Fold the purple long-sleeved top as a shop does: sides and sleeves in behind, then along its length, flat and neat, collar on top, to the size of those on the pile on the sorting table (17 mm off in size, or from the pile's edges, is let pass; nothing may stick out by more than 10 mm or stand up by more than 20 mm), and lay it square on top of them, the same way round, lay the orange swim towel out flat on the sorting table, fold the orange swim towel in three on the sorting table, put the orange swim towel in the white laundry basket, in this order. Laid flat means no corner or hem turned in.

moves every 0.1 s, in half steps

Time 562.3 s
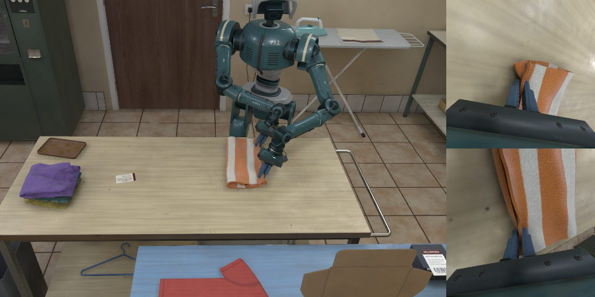C536 R550797654459591492409459497008e507732691 L551797591462588471409459496008e631740653

R491470500501500497500 L497472499501500497500
R487448499500500496500 L491450500500500496500
R484434498500500496500 L487436499500500496500
R479426498e464460488 L481428497
R474426496e466440483 L474430496
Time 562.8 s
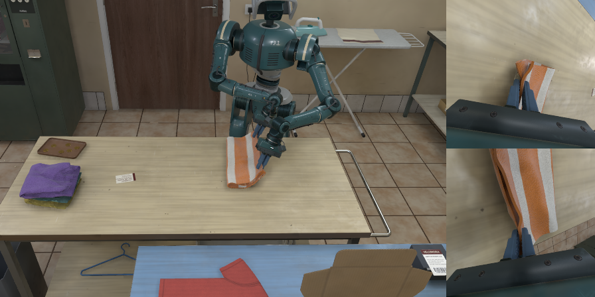C536 R546782653462592491408462497007e499725688 L548782591464589471408461496007e630736650

R470430496501498502500e468426482 L467432495501500502500
R468438497500498504500e473422484 L464436494499500503500
R479462496e487452491 L476460495499500503500
R493484499e498484496 L491486500
R500498500e502498499
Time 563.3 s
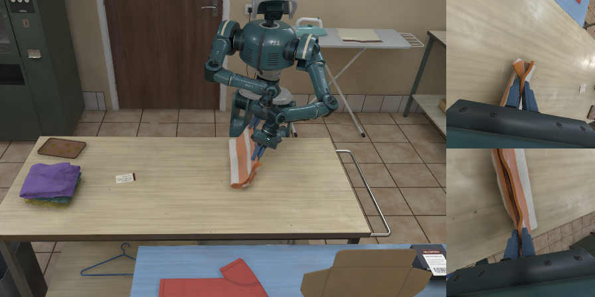C536 R541771652461591491408460496007e493711685 L542771590463588471408460496007e625732647

L500500500
hold
hold
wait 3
R492488497501500502500e497480497 L492486497
R482472495502500504500e491456495 L482472495501500502500
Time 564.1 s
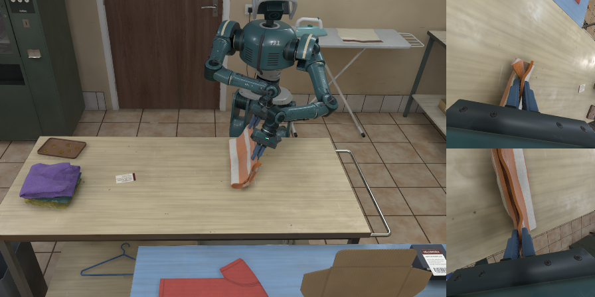C536 R540771652460591491408460496007e493710685 L542771590463588471408460497007e625731646

R468454492500498504500e485434496 L473452493500498504500
R458442490499496507500e478418499 L469442490499496507500e475482489
R452438486499492512500e477418504 L468436488499492512500
R450440485500488515500e484428507 L475442487499488513500
R448440482499486518500e485426511 L478436481497486517500
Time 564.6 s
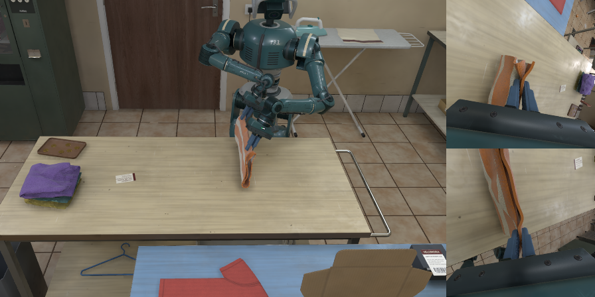C536 R528755649453587488413452491007e488691685 L534755587457584468413452491007e619726644

R445444481499486518500e482436515 L480444485497486517500
R443446475497484519500e481446515 L481444482497484519500
R440456474497482519500 L481458482497482519500
R441464472495480518500 L483464481495480518500
R443470471494480516500 L482470484493480514500
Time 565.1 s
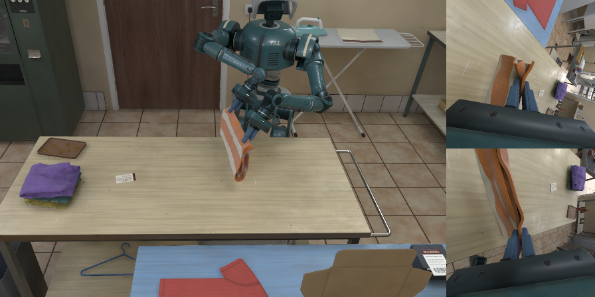C536 R513743642443579477424439480007e482678689 L529743582450575457424438480007e617725643

R444474468494480516500 L482474484493480514500
R443476466493480514500 L482476484493480514500
R443480466493478514500 L486480484493478514500
R445480466493478514500 L486482484495478513500
R447482465494478516500 L486482484495480513500
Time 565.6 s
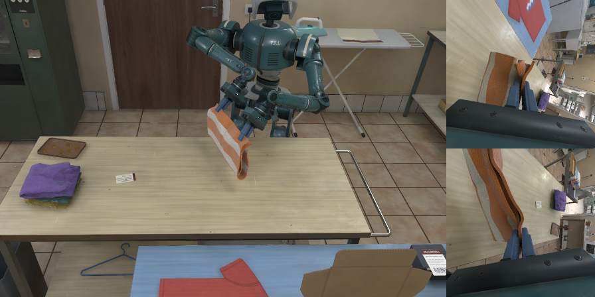C536 R498737633439570461437428470007e474674694 L524737578451567444437428470007e614726643

R449482464494478516500 L488482483493480514500
R450484463493480514500 L493484485493478514500
R454484461493480514500 L496486486493478514500
R457484458491478515500 L500486485492478512500
R461484456491478513500 L502488484492480512500
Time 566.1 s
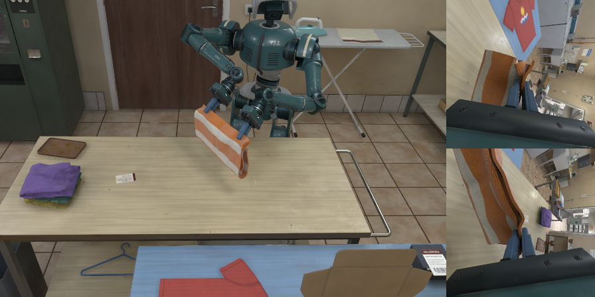C536 R485733623440559446453419464007e467672699 L523733574456557431453419464007e610728644

R466484454490478511500 L502486484491480513500
R467486451490478511500 L502486484490480511500
R469488450490478511500 L503486483490478511500e497492497
R470488448490480511500 L506488484490478511500e508472488
R473488446490478511500 L506488484490478511500e515448480
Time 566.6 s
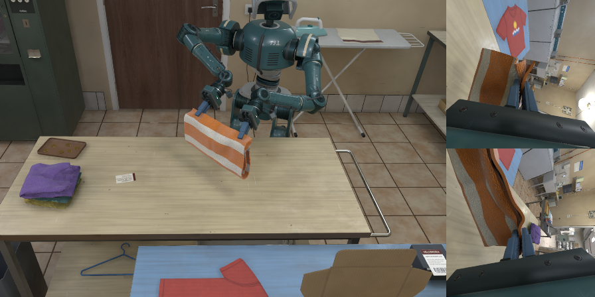C536 R477730610447548431468413464007e463673702 L524730570465546418468412464007e609726643

R477488444490480511500 L504490485492480510500e513432476
R481490454492482510500 L505492487493484510500e509436481
R487494466493486508500 L507496490494488507500e505450487
R494496483 L505498496
hold
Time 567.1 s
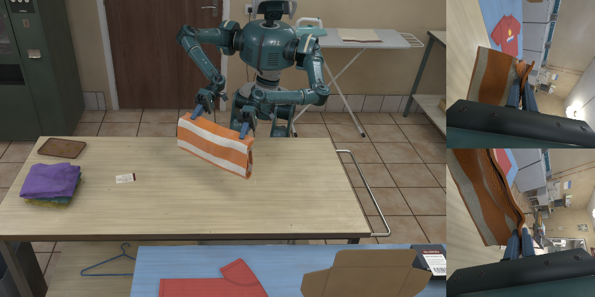C536 R473729601453541422477409466007e462676702 L525728567471539413477409466007e611713639

L500500500
hold
hold
hold
hold
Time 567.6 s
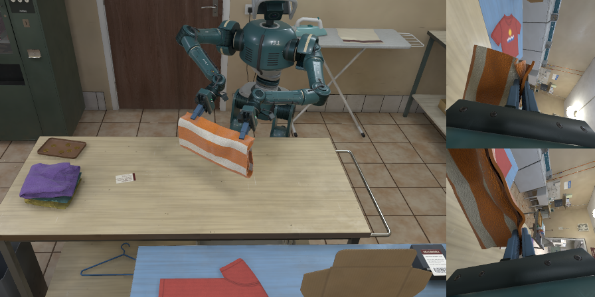C536 R473728601453541422477409466007e462676702 L525728567471540413477409466007e611713639

hold
hold
hold
hold
hold
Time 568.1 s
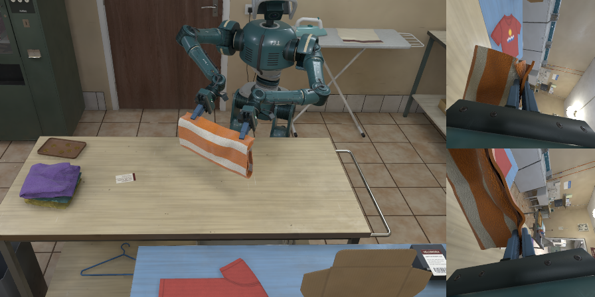C536 R473728601453541422477409466007e462676702 L525729567471540413477409466007e611713639

hold
hold
hold
hold
hold
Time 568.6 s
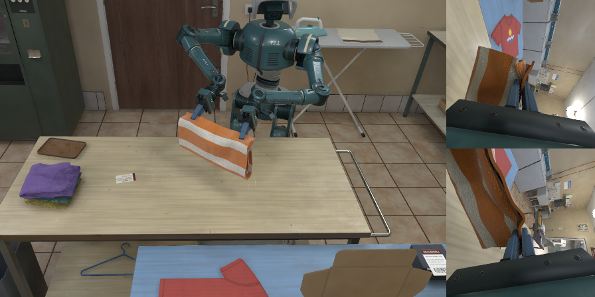C536 R473728601453541422477409466007e462676702 L525729567471540413477409466007e611713639

hold
hold
hold
hold
hold
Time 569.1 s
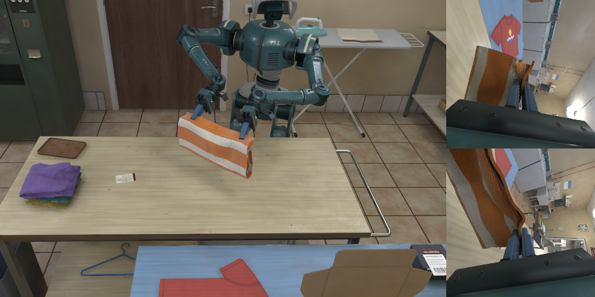C536 R473728601453541422477409466007e462676702 L525729567471540413477409466007e611713639

hold
hold
hold
hold
hold
hold
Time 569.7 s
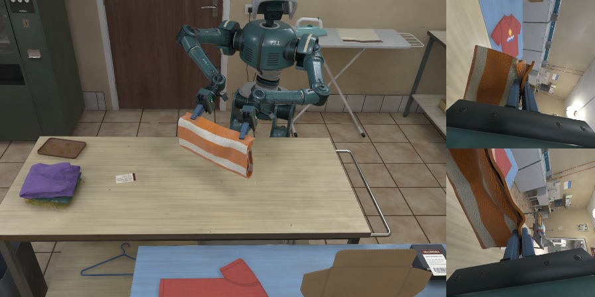C536 R473728601453541422477409466007e462676702 L525728567471540413477409466007e611713639

hold
hold
hold
hold
hold
hold
